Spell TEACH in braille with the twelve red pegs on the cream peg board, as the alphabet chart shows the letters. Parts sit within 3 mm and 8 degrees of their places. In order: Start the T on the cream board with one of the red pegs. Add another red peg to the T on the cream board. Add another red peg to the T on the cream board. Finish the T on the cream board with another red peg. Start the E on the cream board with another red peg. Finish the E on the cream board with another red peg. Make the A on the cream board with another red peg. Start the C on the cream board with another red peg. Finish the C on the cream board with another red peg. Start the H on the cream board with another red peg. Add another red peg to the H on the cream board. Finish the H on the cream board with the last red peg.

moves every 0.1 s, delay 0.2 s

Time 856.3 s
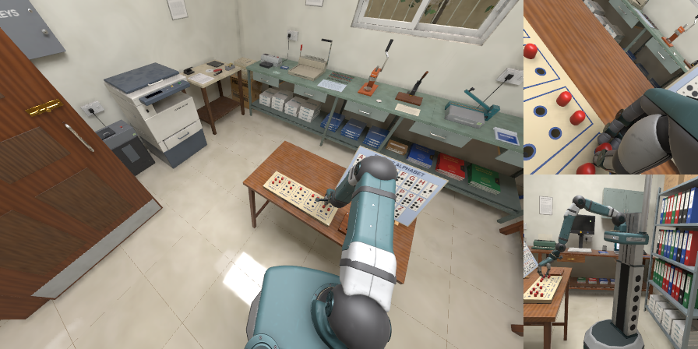C551 R594730385500600500537500593009t514534625i521558626m504559625e576595329

Rt501495500i500505500m500504500
R500500500t501495500i500502499m500501500
R500499500i500499499
R500491500t502495500
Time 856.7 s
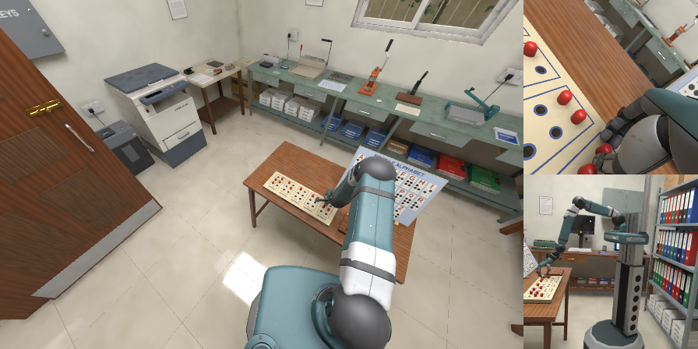C551 R594731385500600500537500593018t514531624i521565626m504565625e576595329

R500481500
R500474499t501496501
R499470498500500500500t500493500i500508500m500508500
R496466490t499483500i500520500m500519500
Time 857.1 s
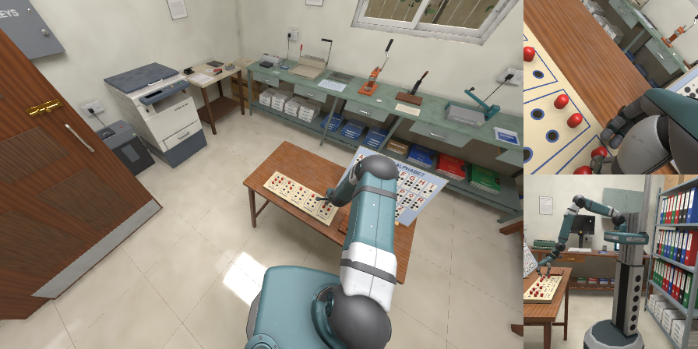C551 R594727385500600500537500593022t516527624i521564625m504564625e575592328

R493463480t499473500i500530500m500525501
R490464471t500469499i500533499m500530501
R488468468m500525500
R489474471t500487498
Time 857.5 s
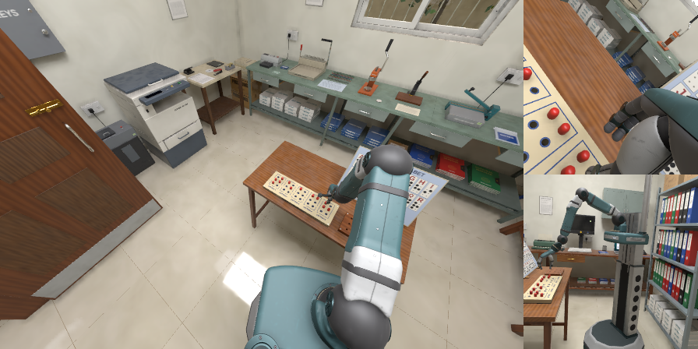C551 R592713381500600500537500593056t515511625i521583626m504581626e573578322

R492480477
R495486484m500502499
R496491490
R498495495
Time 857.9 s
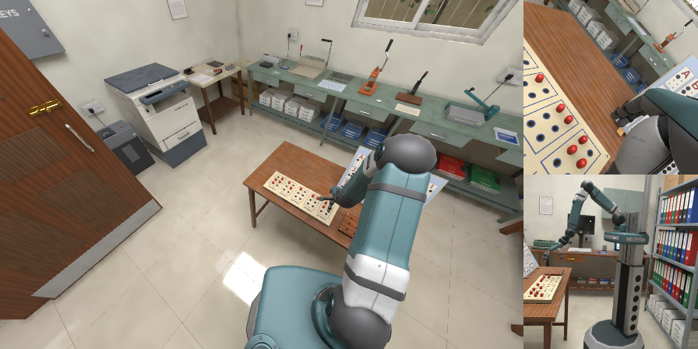C551 R588701369500600500537500593096t515488623i521605624m504606626e571564315

hold
hold
hold
hold
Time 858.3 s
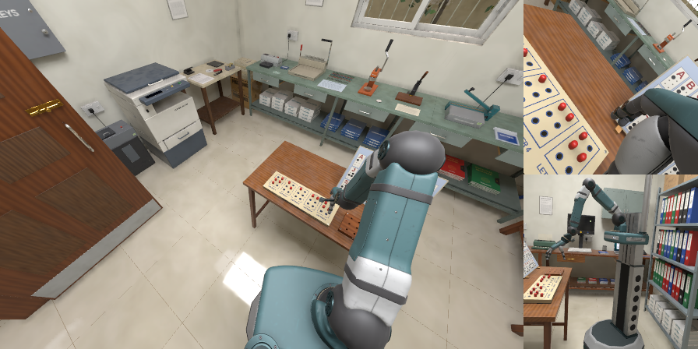C551 R587698366500600500537500593096t515487623i521605624m504606625e570562312

hold
hold
hold
hold
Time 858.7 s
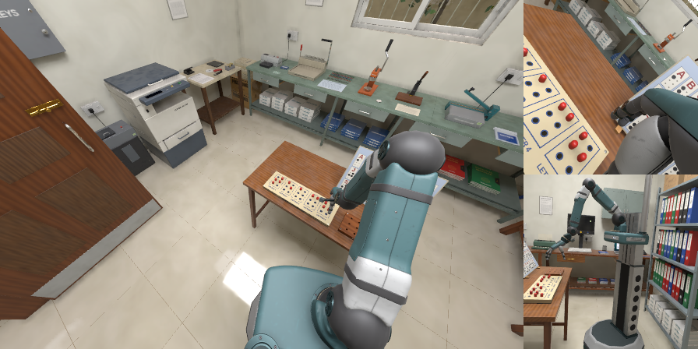C551 R587698366500600500537500593096t515487623i521605624m504606625e570562312

hold
hold
hold
hold
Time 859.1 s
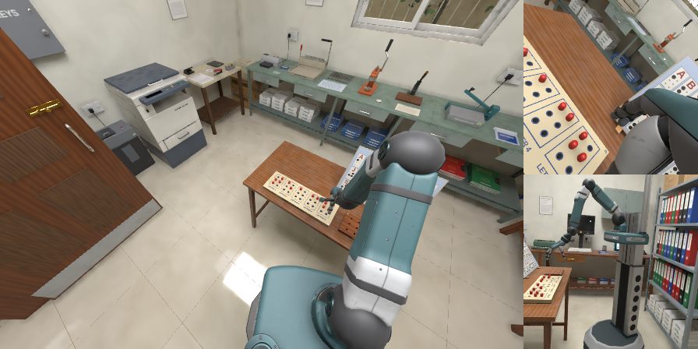C551 R587698366500600500537500593096t515487623i521605624m504606625e570562312

done
